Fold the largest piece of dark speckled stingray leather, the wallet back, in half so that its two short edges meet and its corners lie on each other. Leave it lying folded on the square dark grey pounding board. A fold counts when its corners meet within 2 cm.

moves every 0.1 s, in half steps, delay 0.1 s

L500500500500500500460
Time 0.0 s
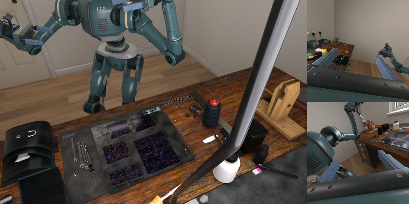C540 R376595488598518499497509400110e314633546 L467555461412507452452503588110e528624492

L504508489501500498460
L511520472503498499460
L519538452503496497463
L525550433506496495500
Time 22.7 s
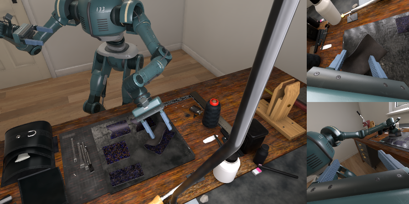C540 R376595488598518499497509400110e314633546 L508648381548573452413547485064e510619476

L501502498500500500500
L498504499502498501490
L493508502503482505490e479488485
L490512505505462510490e460472473
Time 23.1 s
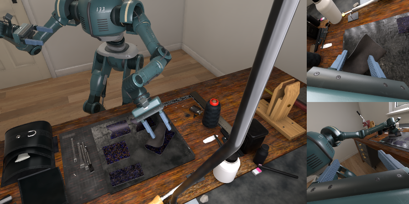C540 R376595488598518499497509400110e314633546 L508648381549574453413547483054e509619476

L487514508505444518490e445456462
L487516508502432526490e432444458
L487514507497428530490e430440463
L486512504492432533490e438444472
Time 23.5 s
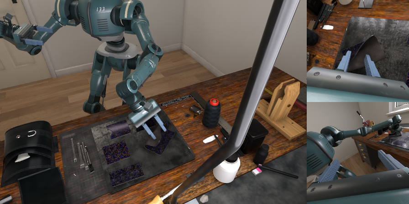C540 R376595488598518499497509400110e314633546 L506651382553580473419538454039e499611469

L489512501483442534490e475466486
L494510500477452533490e516490501
L499510502477464526490
L501508503479476519500
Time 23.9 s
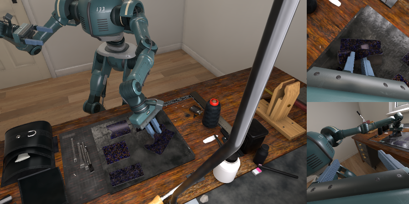C540 R376595488598518499497509400110e314633546 L504652383541590484440514421019e493603465

L499506502486488510500
hold
hold
hold
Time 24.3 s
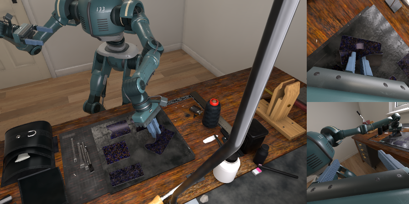C540 R376595488598518499497509400110e314633546 L504653383536591480449501414013e500606468

L505498504511512491540
L511496506523526480540
L513490504529542469540
L515486500527556462540
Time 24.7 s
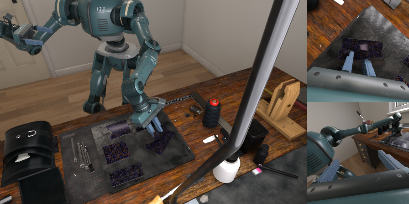C540 R376595488598518499497509400110e314633546 L505653384540590484443510419024e497604467

L514484494522566457500
L516484488516574457500
L511488485509580463500
L506492481505580470500
